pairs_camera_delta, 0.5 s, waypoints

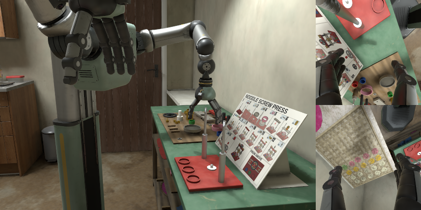R -97 -61 398, 1 97 22, 33 -21 92, 126, tips 0 -75 145, 23 74 147, 0 74 147, -23 74 147. L 212 58 1078, 0 98 22, -87 -11 48, 117, tips 0 68 146, 23 -66 147, 0 -66 147, -23 -67 147. Base. Camera 469, -1 -98 -22

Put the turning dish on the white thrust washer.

R: position x=+0 y=+0 z=+0 rotation rx=-0.1 ry=+0.0 rz=+0.0 | L: position x=-2 y=+17 z=+187 rotation rx=+0.4 ry=+1.7 rz=+0.6 grip=-2 thumb thumb_x=+0 thumb_y=+0 thumb_z=-1 index index_x=+0 index_y=+0 index_z=-1 middle middle_x=+0 middle_y=+0 middle_z=-1 ring ring_x=+0 ring_y=+1 ring_z=-1 | base forward=+0 left=+0 turn_left=+0.0
